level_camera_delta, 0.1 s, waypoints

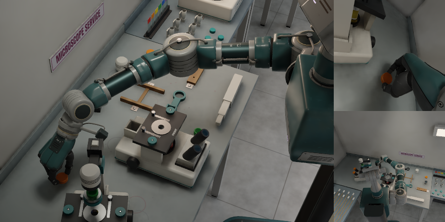R -241 1145 792, 0 100 0, -60 0 -80, 15, tips 15 25 124, 15 67 125, 6 45 63, -10 41 57, -22 41 51. Base. Camera 1186, 4 73 68, 100 -5 0

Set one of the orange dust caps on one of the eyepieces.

R550420510507466507485t501516496i503486496m500501499r499501499l500501500 B500500500
